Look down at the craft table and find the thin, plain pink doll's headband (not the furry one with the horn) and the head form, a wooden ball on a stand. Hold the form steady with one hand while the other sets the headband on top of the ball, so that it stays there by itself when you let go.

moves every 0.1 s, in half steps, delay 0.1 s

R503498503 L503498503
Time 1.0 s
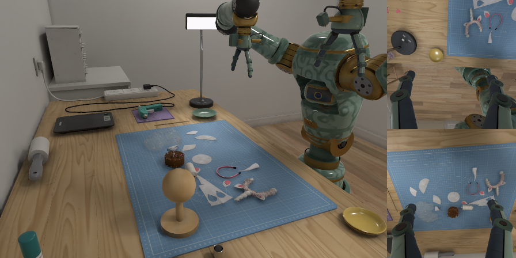C523 R538538445500600500535500406083t500451596i500549597e534507507 L570523379500600500465500594083t500550596i500451597e627506369

hold
hold
R500500503
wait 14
R501500501500504500500t500501500i500499500 L498502504500500503500t500499500i500501500
R499512496500528500500t500508499i500489497 L480520510498500515500t500491499i500511497e495518491
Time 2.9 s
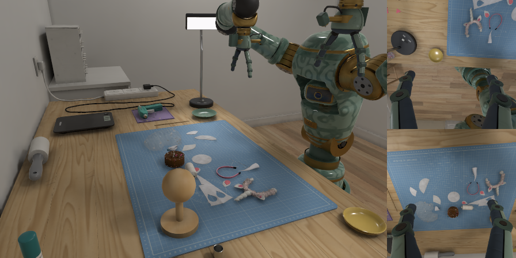C523 R537538445500600500535500406083t500451596i500549597e534507507 L570523379500600500465500594083t500550596i500451597e627506369

R495526488500552500500t500512496i500488496 L461540516497502530500t500488496i500512496e493536483
R492534485499562501500t500511494i500489493 L452550516501504537500t500489494i500512493e494548478
R494534487499564501500t500509491i500488489 L451552514506506540500t500491491i500505495e503552479
R494534487500566500500t500513491i500489491 L454552511510508542500i500504495e511552482
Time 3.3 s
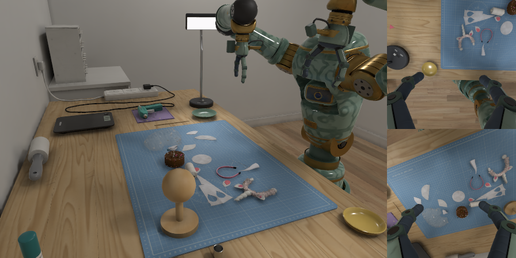C523 R536544442500600500497500400060t500463592i500535592e534507505 L561532381478598501468492594061t500537592i500465592e627516364

R494534487500566500500t500511494i500490495 L456550507516510542500t500495498i500504500
R494534487500564500500t500508497i500490498 L457548503517514541500t500488500i500520496
R494534487500564500500t500510499i500488500 L459544502519516539500t500499499i500502498
R492534485499566501500t500514497i500496498 L460542501520518538500t500494500i500512497
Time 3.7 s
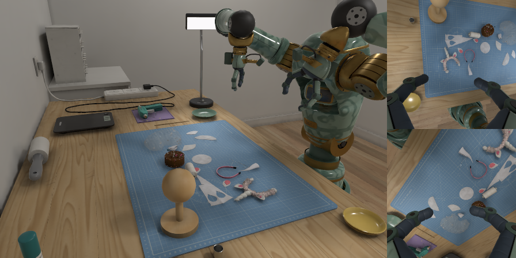C523 R534552439500600501450501413034t500476585i500521585e533509502 L551543382450585515482473594039t500526588i500476589e631526362

R492534485499566501500t500519493i500488493e501502480 L462542499522522537500t500507500i500491499
R494534487500564500500t500499500i500497500e502500482 L462542496522524537500t500501501i500501498
R494534487500564500500t500494502 L462542494519524537500t500505498i500491499
R494534487500564500500t500494503i500502503 L459544491515524538500t500502498
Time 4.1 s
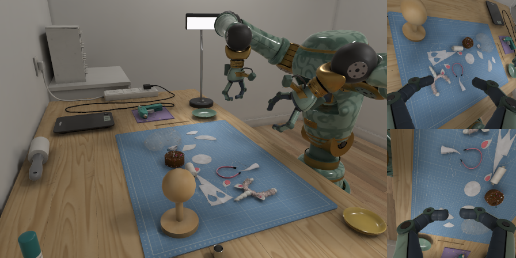C523 R533560435500600500415500447013t500488582i500513583e534509498 L541553382434565538507456589044t500529588i500475587e633532361

R494534487500566500500t500506497i500487493 L457546488510522539500
R491534487499566501500t500501500i500499500 L454548485501516540500
R492534485499564501500t500500501i500503501e501508477 L453550483494508538500
R494534487500564500500e503508473 L454548482484494533500
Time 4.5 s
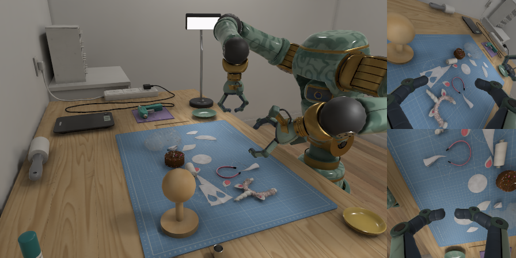C523 R530568432500600500400500494010t500488583i500508582e534511493 L531563378424542550532457584051t500531586i500470587e626536361

R494534487500564500500t500499501e503510476 L458544483477480528500
R494532487499566501500 L467536487475470523500
R494532487499566501500 L472530490475464517500
R494534487500564500500 L476524492478460514500
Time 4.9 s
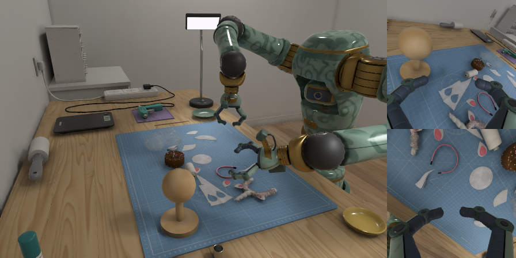C523 R529575428500600500409500543017t500486584i500514584e534513488 L522573374411533530523477595051t500531586i500469587e622541361

R492534485499564499500 L478520490479458513500
R492534485500564500500e506514471 L479518492481458512500
R494534487500566500500 L482518492482456510500
R494534487499566501500 L484516491484456509500
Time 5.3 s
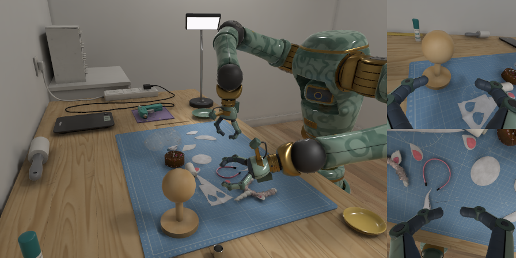C523 R527583425500600500440500580017t500486584i500514584e535516482 L517578371404527496494493600051t500531586i500469587e615541361

R494530487499560501500 L485514492485458508500
R496518493500536500500 L492508497491474505500
R500504500500512500500
R503498503 L501498501
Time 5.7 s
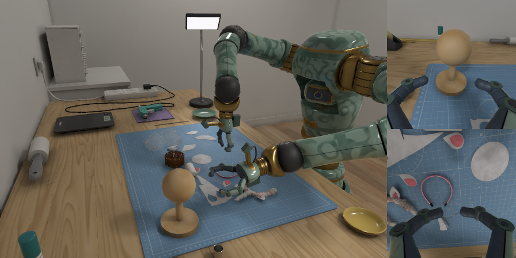C523 R525589422500600500471500596017t500486584i500514584e536519479 L514581369406521471471500596051t500531586i500469587e608543363

hold
R501498501500500500500
hold
L503496503
L501494504
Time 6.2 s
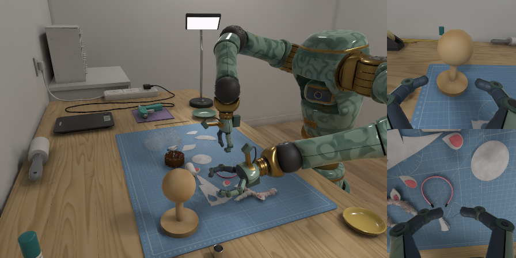C523 R525589422500600500472500596017t500486584i500514584e536519479 L515581369406521472471500596051t500531586i500469587e608543363

R501498504 L501496504
hold
hold
hold
R503522503 L486516499t500488498i500512498
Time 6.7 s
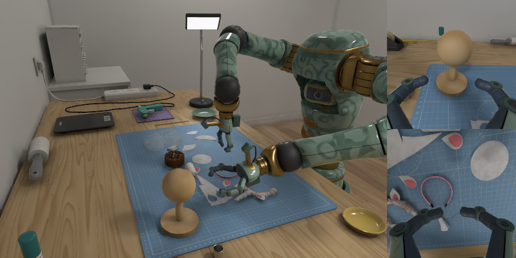C523 R525589422500600500472500596017t500486584i500514584e536519479 L515580369406521472471500596051t500531586i500469587e608543363

R500546503 L468534497
R499556501 L458538495
R500552503e499532484 L454530493t500498499
R501538504 L451522490
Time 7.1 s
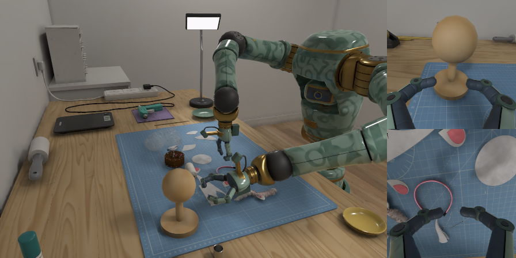C523 R525598422500600500472500596017t500486584i500514584e535526477 L507588368406521472471500596029t500520584i500480585e599547366

R503524503 L450516489
R501516501 L458508489t500499500
R501510501 L471504494t500499499i500507497
L485502498t500498500i500501499
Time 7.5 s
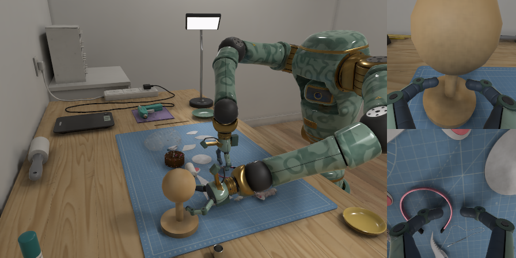C523 R525604422500600500472500596017t500486584i500514584e535528476 L497591365406521472471500596028t500520584i500481585e592550370

Lt500497499i500506498
Lt500499501i500497501
L503496503
hold
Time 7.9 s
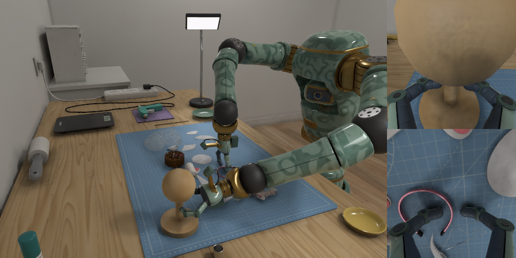C523 R525604422500600500472500596017t500486584i500514584e535528476 L496591364406521472471500596023t500518584i500485584e591551370

hold
R501498504
R502498506
hold
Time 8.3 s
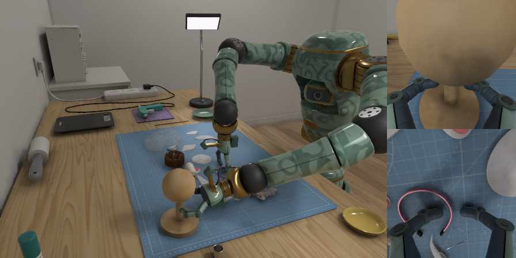C523 R525604422500600500472500596017t500486584i500514584e535528476 L496591364406521472471500596025t500518585i500482584e591551370

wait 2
Rt500505500i500496500 Lt500495500i500505500
hold
Rt500505500i500496500 Li500505500
Rt500503500i500496500 Lt500498500i500505500
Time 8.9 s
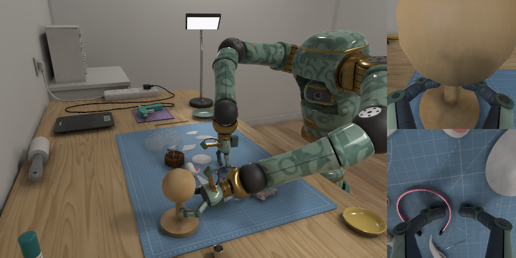C523 R525604422500600500472500596010t500490584i500511584e535528476 L496591364406521472471500596018t500514585i500486585e591551370

Rt500502500i500496500 Lt500498500i500505500
Rt500503500i500496500 Lt500503500i500505500
Rt500503500i500495500 Lt500500499i500502499
Rt500503500i500495500 Lt500497498i500505497
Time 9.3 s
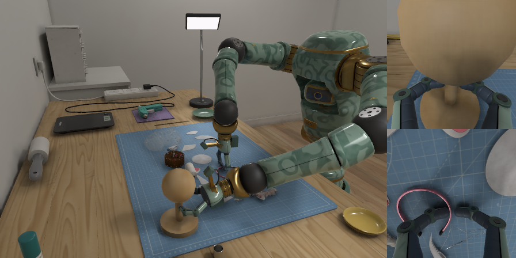C523 R525604422500600500472500596002t500493584i500507584e535528476 L496591364406521472471500596014t500514585i500490585e591551370

Rt500504500i500495500 Lt500494497i500507495
Rt500500499i500498499
Rt500502497i500495496 Lt500494498i500508496
Rt500504496i500492494
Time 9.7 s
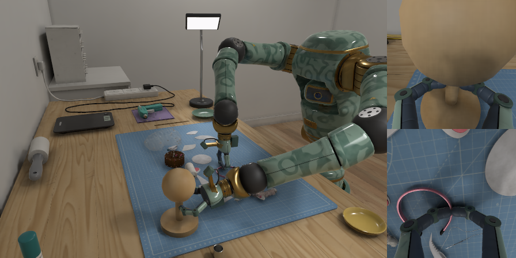C523 R525604422500600500472500596000t500495584i500505585e535528476 L496591365406521472471500596012t500513584i500490584e591551370

Ri500493495
Rt500505497
hold
Ri500492495
hold
R503494503t500508494i500487490 Lt500492495i500514491
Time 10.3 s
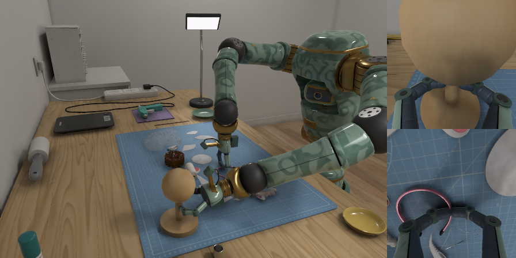C523 R525604422500600500472500596000t500495584i500504584e535528476 L496591365406521472471500596012t500512584i500490585e591551370

R503486503t500512490i500482483 Lt500487491i500520484
R501474501t500513489i500481482 L501494501t500486490i500521483
R501462501 L501488501t500485489i500521482
R501456504497494505500t500513489i500480481 L499478514500504500500
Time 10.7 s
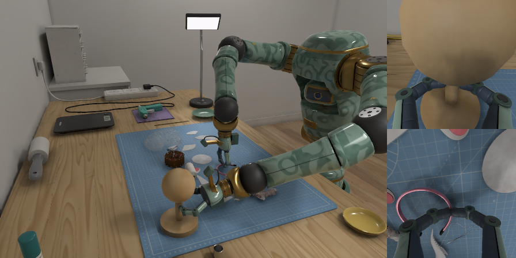C523 R525600422500600500472500596000t500495584i500504585e535525477 L496591364406521472471500596011t500512584i500490585e591550370

R501454504491482514500 L495470531499510501500
R501454504488476519500 L492470545499514501500
R498454504486474523500e507454517 L488478553500516500500
R494456505486474523500e509456519 L487488557500518500500
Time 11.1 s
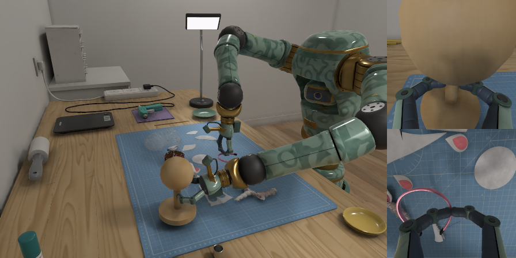C523 R525591422489599492459503591000t500495584i500504585e536515481 L494586371404521479479500598011t500512584i500490585e590547370

R493458504486474523500 L487492557500518500500
R490458504487474525500 L488496556500518500500
R488458505487476525500 L490496557500518500500
R488460505489478526500 L490500557500518500500
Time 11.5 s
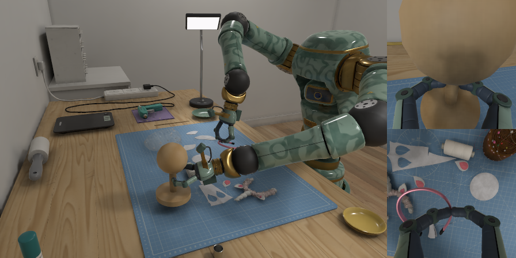C523 R522581423474594479441502581000t500495584i500504585e538506486 L491585384402521492492500600011t500512584i500490585e587548372

R486460505489478526500e494492532 L487504557500518500500
R483462505487478528500e482510540 L488512553500516500500
R479464503486480529500e479518543 L489522550500514500500
R479464503486482529500e479522543 L492520536500512500500
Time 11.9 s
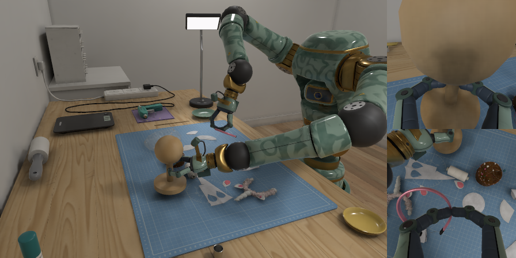C523 R518573423460585465429496570000t500495584i500504585e536506495 L488587396402521505505500600011t500512584i500490585e583551375

R476464503483484529500e476534543 L499514517
R474466501480484529500e476540545 L502508506
R472468501480486529500e476550543 L501504501
R470472500477490528500e478556538 L501502501
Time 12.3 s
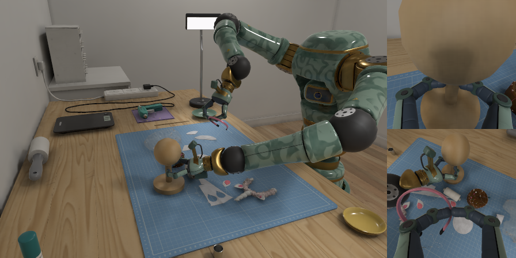C523 R512565422449569449422488562000t500495584i500504585e531514505 L487591399403521509509500600011t500512584i500490585e583554377

R470474500476490527500e481560536
R470478497473492524500e482568534
R472482496469492522500e487580530
R472486493468492521500e491584526
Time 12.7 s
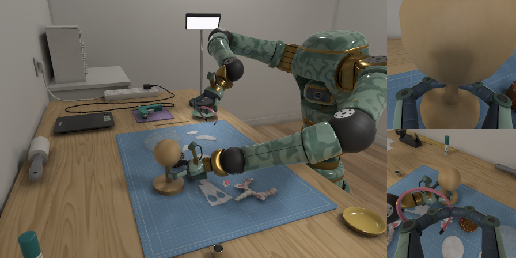C523 R505560421442547434421485559000t500495584i500504585e527528513 L487591399403521509509500600011t500512584i500490585e583554377

R472488493468494518500e496588517
R474492491466494516500e502592511
R477496489467492514500e508596506
R481500488465490512500e516598497
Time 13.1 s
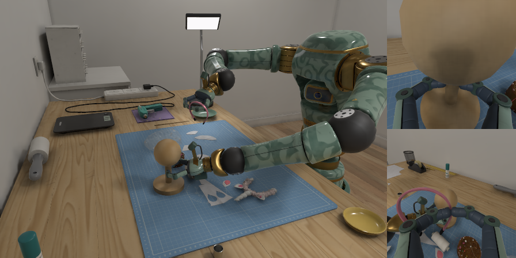C523 R499557419441521422419489558000t500495584i500504585e528548516 L487591399403521509509500600011t500512584i500490585e583554377

R484506485464488511500e525602489
R489506488474492507500e525580486
R496504496487496503500e513540491
hold
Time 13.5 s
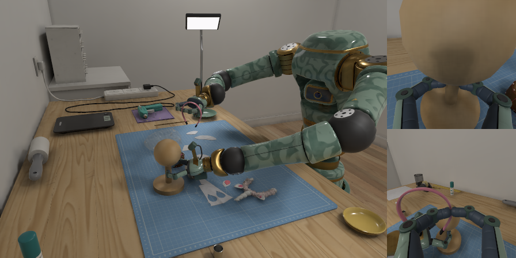C523 R496558416445501416416496555000t500495584i500504585e532564514 L487591399403521509509500600011t500512584i500490585e583554377

hold
Ri500480479
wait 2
R504498499
hold
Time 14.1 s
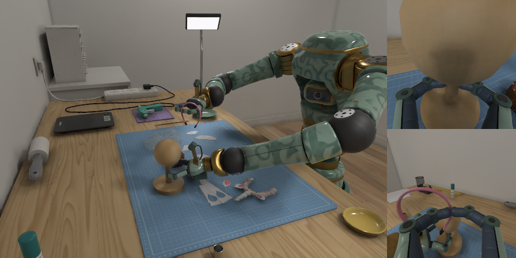C523 R496558416446499416416497554000t500495584i500504585e532564514 L487591399403521509509500600011t500512584i500490585e583554377

hold
R501498501
hold
R501498499501500501500
R498494483508500512500
R493490468514500522500e496498463
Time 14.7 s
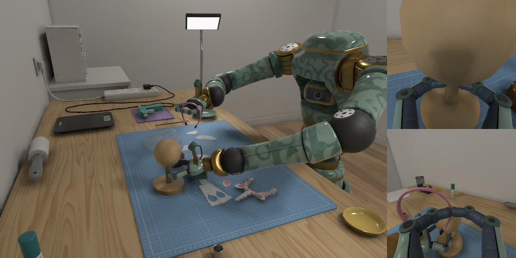C523 R496558414446500416416492554000t500495584i500504585e531563512 L487591399403521509509500600011t500512584i500490585e583554377

R492488461515500526500e498500456
R494490460515502526500e498496453
R491492460517502528500e497488452
R490494458517500528500
